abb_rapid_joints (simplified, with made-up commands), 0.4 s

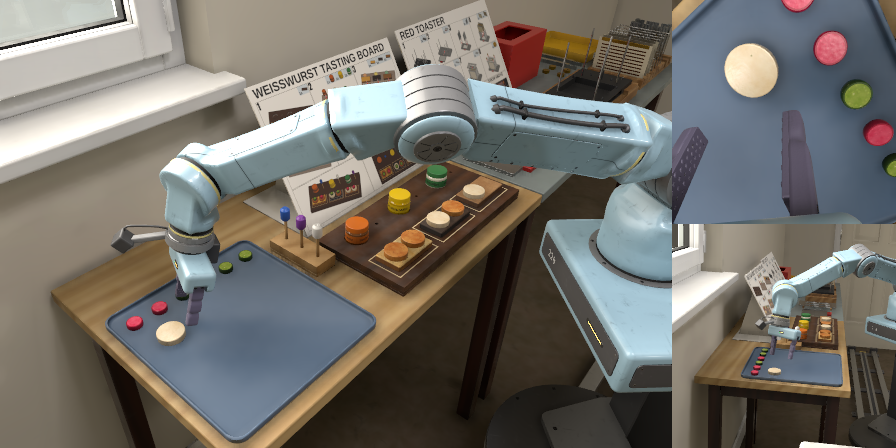R joints -12 70 -27 50 22 61 124, 800 50 67, 24 10 -97, 41 -91 1, 57. Torso joints 505. Camera 586 703 647, -3 -82 -57, -100 3 0
MoveAbsJ [-12.4,70.3,-26.8,50.0,21.6,61.2,124.1], v10, fine, tool0;
g_MoveTo 57.3;
Set_torso [505.1];

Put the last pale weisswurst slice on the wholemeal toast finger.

MoveAbsJ [-10.5,78.4,-28.5,35.4,20.6,66.4,129.7], v150, fine, tool0;
